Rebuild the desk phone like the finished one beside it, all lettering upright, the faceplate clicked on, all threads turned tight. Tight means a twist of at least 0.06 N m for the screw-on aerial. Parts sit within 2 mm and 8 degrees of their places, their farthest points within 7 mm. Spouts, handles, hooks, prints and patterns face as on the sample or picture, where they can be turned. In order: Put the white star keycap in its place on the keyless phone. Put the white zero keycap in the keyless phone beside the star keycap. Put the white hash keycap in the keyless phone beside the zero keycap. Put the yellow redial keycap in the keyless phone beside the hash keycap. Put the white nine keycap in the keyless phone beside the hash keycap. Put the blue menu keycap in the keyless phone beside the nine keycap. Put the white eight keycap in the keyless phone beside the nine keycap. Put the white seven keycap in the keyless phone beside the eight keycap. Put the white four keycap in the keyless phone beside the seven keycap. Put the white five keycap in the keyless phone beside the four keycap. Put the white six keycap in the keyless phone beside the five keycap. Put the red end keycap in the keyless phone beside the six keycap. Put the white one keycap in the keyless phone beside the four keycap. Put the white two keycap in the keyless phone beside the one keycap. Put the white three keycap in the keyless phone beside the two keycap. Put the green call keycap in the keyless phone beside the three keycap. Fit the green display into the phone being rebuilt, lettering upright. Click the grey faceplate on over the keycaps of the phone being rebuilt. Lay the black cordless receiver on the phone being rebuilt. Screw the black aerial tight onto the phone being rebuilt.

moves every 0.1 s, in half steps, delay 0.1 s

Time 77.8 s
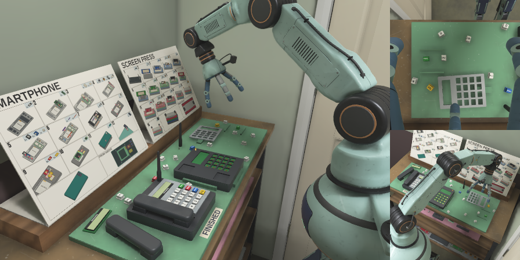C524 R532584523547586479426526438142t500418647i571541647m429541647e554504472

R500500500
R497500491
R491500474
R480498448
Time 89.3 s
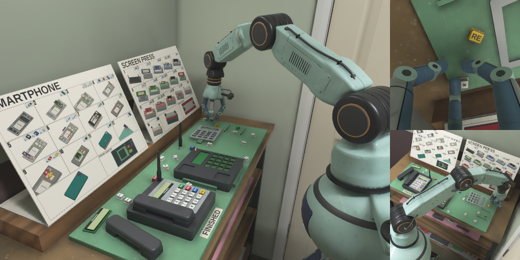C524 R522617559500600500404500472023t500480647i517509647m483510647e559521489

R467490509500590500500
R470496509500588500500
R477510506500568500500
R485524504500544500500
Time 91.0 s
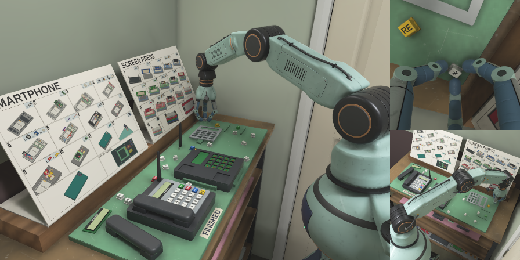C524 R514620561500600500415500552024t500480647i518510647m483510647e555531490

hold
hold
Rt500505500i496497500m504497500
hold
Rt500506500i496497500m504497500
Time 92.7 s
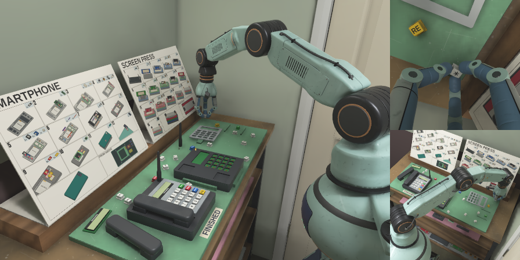C524 R515615558501600500412500547012t500487646i513507647m487507647e556524488

R510480400492456497500
R510484396491456496500
R511486399491456496500
R509488397489456498500
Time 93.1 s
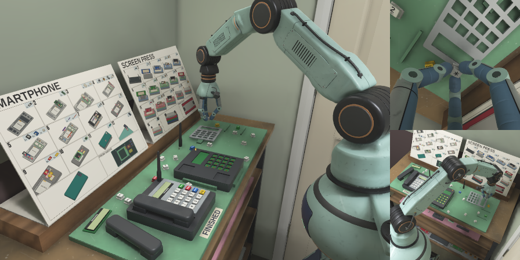C524 R517610536504600496402505517012t500487646i513507647m488507647e556506476

R509488397489456498500
R511490399489456498500
R509492397488456499500
R509492397487458501500
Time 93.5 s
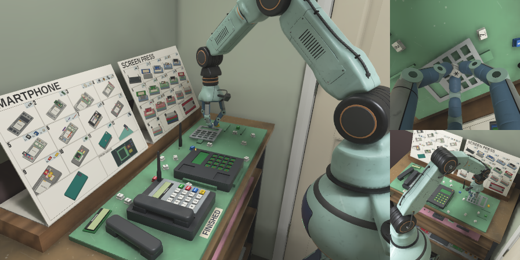C524 R519608514508599491402506483012t500487646i513507647m488507647e557495464

R511494399487458501500
R510496400487456501500
R508498399487456501500
R509498397487458501500
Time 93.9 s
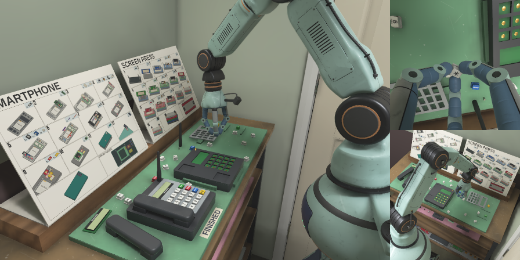C524 R522607491511598486413503451012t500487646i513507647m488507647e559487454

R509500397486458503500
R509500397484458502500
R510502400484458502500
R510504400485458504500
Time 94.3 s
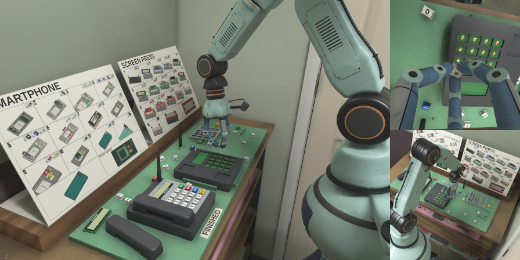C524 R524607468515597481433496425012t500487646i513507647m488507647e560482444

R510506407487462505500
R507516437491474503500
R502526472494488501500i496498498
R500520493
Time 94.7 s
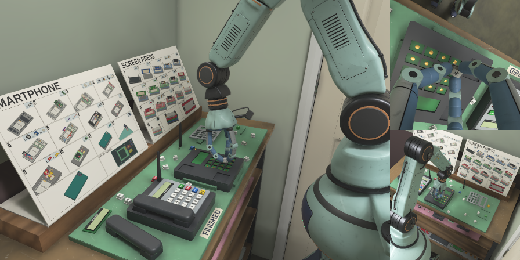C524 R526609449518596477456487411012t500487646i513507647m488507647e560480438

hold
hold
hold
R499508502496496502500
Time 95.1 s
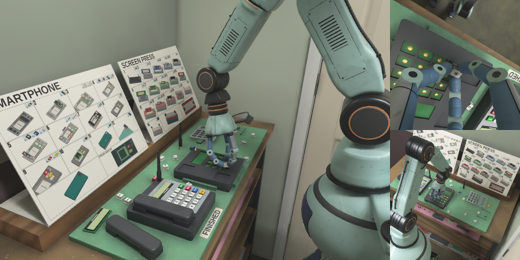C524 R526611448519595476458486410012t500487646i513507647m487507647e558481438

R501514503495490504500
R502514501
R500508500
R499504502
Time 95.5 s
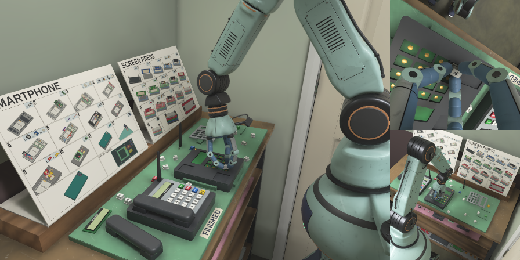C524 R526614448518595475462483409012t500487646i513507647m487507647e557482440

R499504504
R499504504
hold
hold
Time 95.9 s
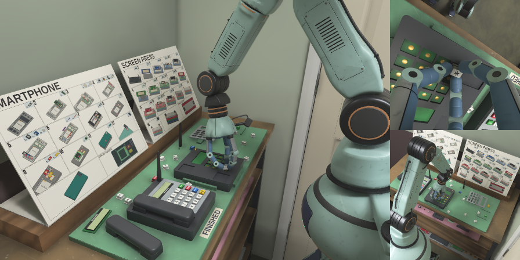C524 R526614449518595475462483409012t500487646i514507647m489508646e556483440

Rt500501500i496500499m500497500
Ri499500500m500499500
Rt500499500i501500500m499501500
Rt500497500i503501500m497502500
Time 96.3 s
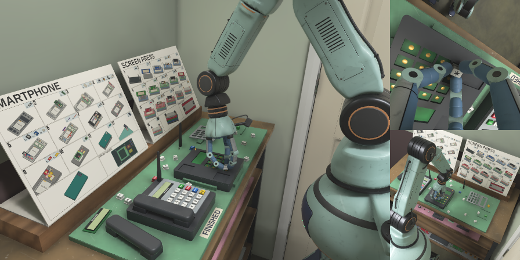C524 R526614449518595475462483409012t500487647i514507647m489508646e556483440

Rt500495499i503502499m495502500
Rt500496500
Rm495502501
hold
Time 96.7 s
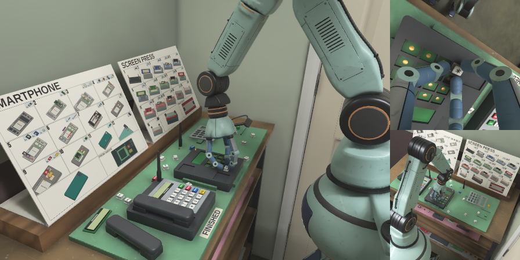C524 R526614449518595475462483409020t500483646i517508646m486510646e556483440

Rt500499500m500501500
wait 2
R501486503
R506474509502502501500
R526478530512512503500t500499500m499499500
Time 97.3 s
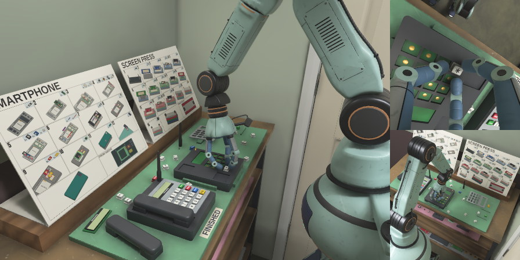C524 R526613449518595475462483409022t500482646i518509646m485511646e557482440

R546490550520524506500i499501500
R557498563523528509500
R559500569525530510500m499499500
R559502567522528510500m499500500
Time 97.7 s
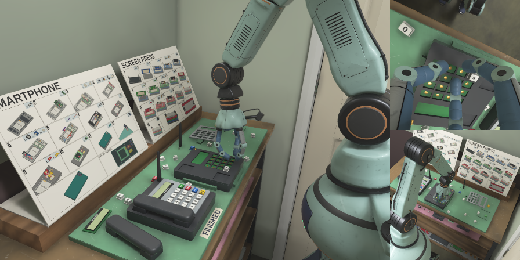C524 R534610459510598485449492414023t500481646i517510646m484510646e566477439

R553502560520526509500m499500500
R539502546517520507500m499500501
R526502530511514505500
R513500513
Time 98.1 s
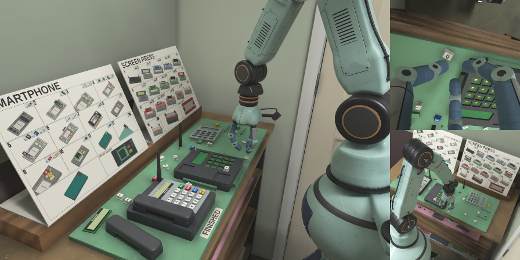C524 R545611472501600498434499425023t500481646i517510646m483510646e573474439

R505500503502502501500
R500500500
hold
R498502499
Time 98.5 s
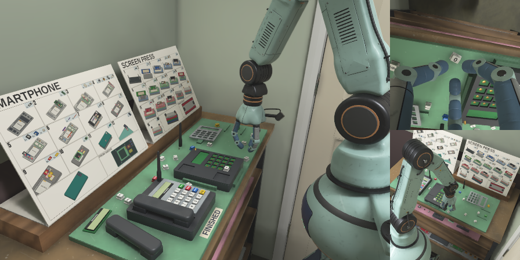C524 R547611474499600500432500427024t500481646i517510646m482510647e575474439

R498514499
R498526499
R498534499
R500538500500502500500
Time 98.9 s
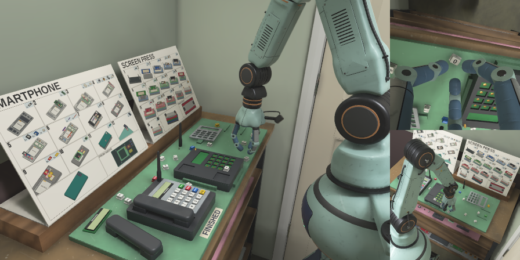C524 R547614474500600500432500427024t500481646i517510646m482510647e572475441

R500534500
R501524498
R501512498
R500504500
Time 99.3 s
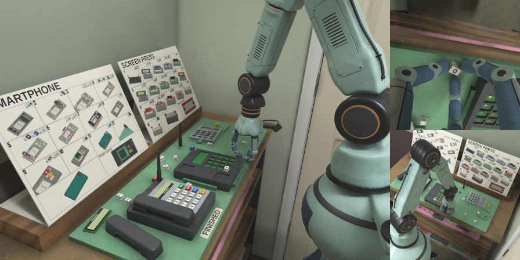C524 R546621474500600500431500427024t500481646i517510646m482510647e567479446

hold
hold
Rt500504500i496498500m505497500
hold
Rt500504500i496498500
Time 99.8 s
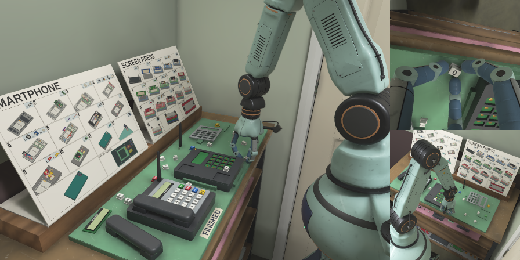C524 R546621474499600500431500428020t500483646i516509646m484509647e567479447

Rt500504500i496497500m505497499
Rt500504500i496497500m505497499
Rt500500499i499499499m502499499
Rt500501499i497499498m503498498
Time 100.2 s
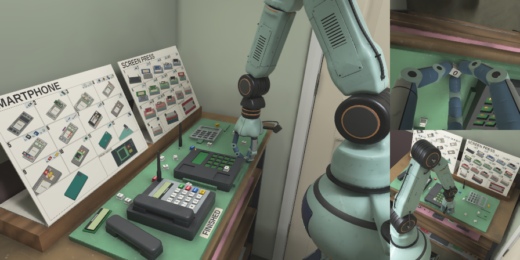C524 R546621474499600500431500428013t500486647i513507647m487507647e567479447

hold
hold
hold
R500484500i498499499
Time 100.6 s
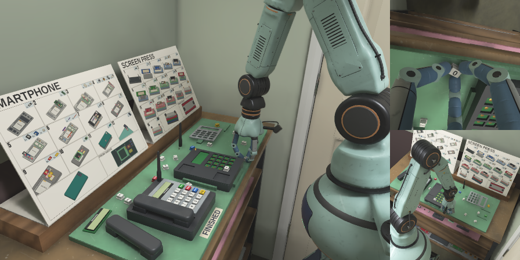C524 R546622474499600500431500428013t500485646i513507646m487507647e567479447

R497466498500498500500m503499499
R482452480493490495500
R464446461485480490500
R448454448479474485500
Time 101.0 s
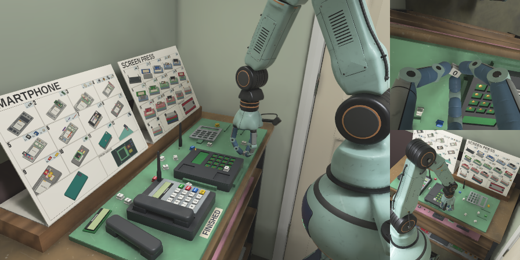C524 R544613471502600497435499424014t500485646i513507646m488507647e571476442

R440468439473470486500
R437486436472468488500
R442502439472470491500
R462520460480482494500
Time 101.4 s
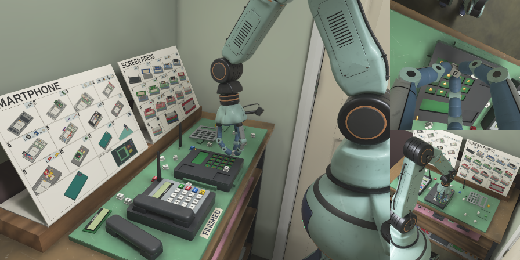C524 R532607457515597481453490412014t500485646i513507646m488507647e566477439

R484530482489492498500
R496520495
R500506500
hold
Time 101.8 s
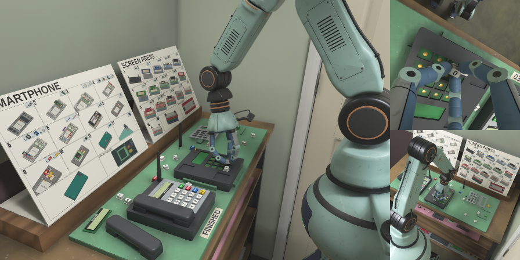C524 R528612453518595475458485410014t500485646i513507646m488507647e559482441

hold
R500506500500496500500
R501512498499492497500
R500512500
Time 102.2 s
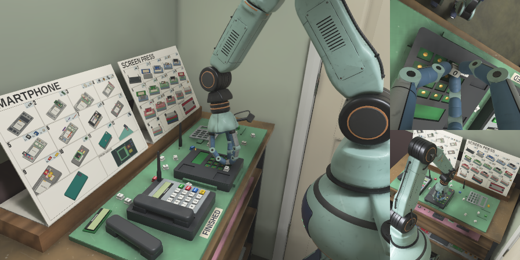C524 R528613453519595475460484410014t500485646i513507646m488507647e558482441

R500508500
R499506502
R499504504
R499504504i497499499m500498500
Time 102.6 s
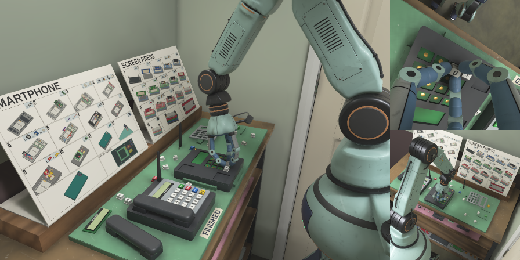C524 R528614453520595476461485409013t500485646i514507647m489508646e556483442

hold
R499504502
Ri495500498
hold
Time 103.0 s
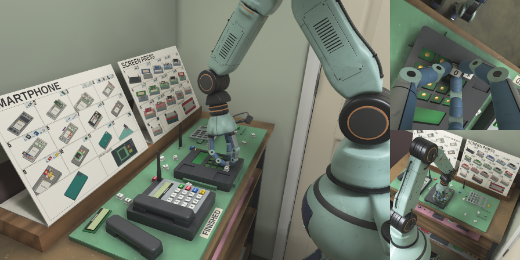C524 R528614454520595475461485409013t500486646i514507647m490508646e556484442

hold
Ri498500499m500498500
Rt500499500i500499500m501500500
Rt500498500i502501500m498501500
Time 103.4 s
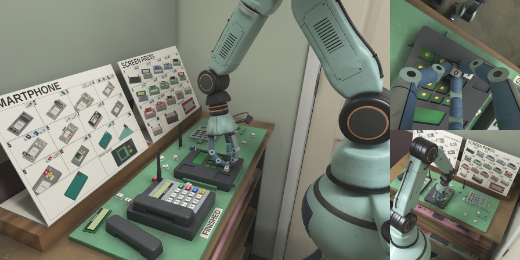C524 R528614454520595475461485409014t500486646i515508647m490508646e556484442

Rt500496500i503502500m496502500
hold
hold
R499500502m495501502
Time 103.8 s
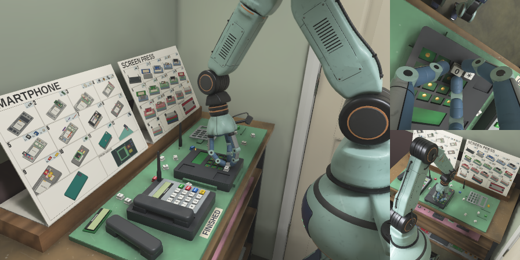C524 R528614454520595475461485409019t500482646i518509647m489509645e556484442

Rt500499500
R500500500
Rm499501500
hold
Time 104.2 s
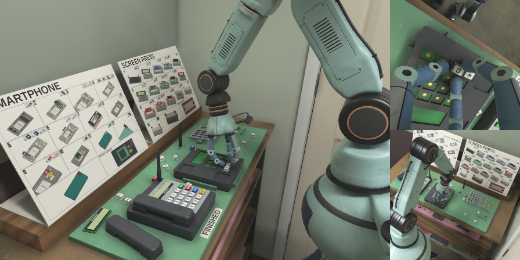C524 R528614454520595476461485409022t500481646i518509647m486510646e556484442

hold
R500488500
R501476498504500498500
R503480492512498496500m499500501
R506490487519496494500t500499501i499500500m498499501
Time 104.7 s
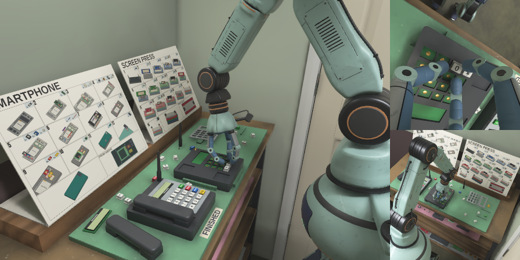C524 R528612454521595477461486409022t500481646i518510647m485511646e558482441

R507494486520496492500
R506496487520498492500
R507496486520498492500
R507498486518496491500
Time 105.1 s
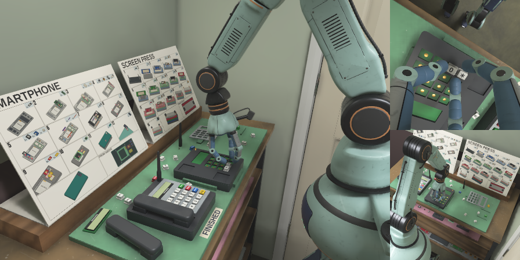C524 R529610452526596491463502407023t500480647i517510647m483510647e559480435

R505502489517496492500
R504506491514498493500
R503506495
R503506502
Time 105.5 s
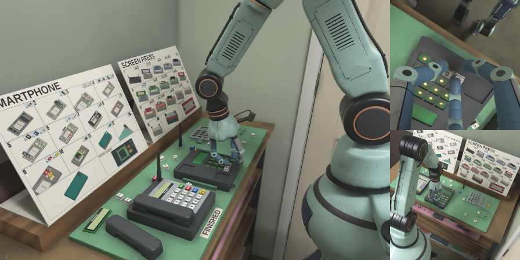C524 R531610449531595505465516408023t500480647i517509647m483510647e558480431

R504504505
R502502504
R502500504
R502498504
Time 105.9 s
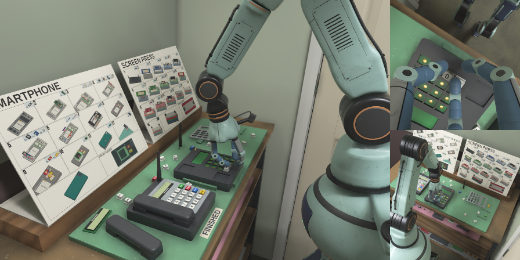C524 R531611450532595505465517408023t500480647i517509647m483510647e557480432

R501494503
R499492502499500502500
R495494504492502504500
R493500507484502506500
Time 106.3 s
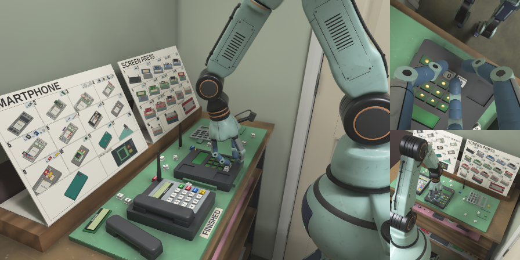C524 R532610450531595505465516408023t500480647i517509647m483510647e558480432

R492504512480502508500
R491506513479504510500
R492508512479504510500
R493508510480502508500
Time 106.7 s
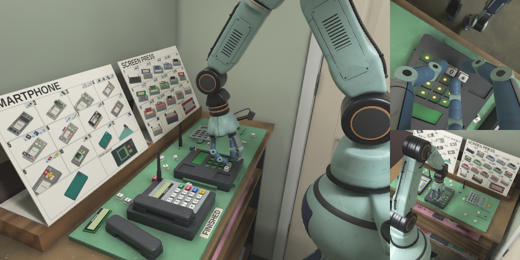C524 R530611452526596491463501407023t500480647i517509647m483510647e559480436

R492506509481502506500
R492506509484502506500
R497504505491502503500
hold
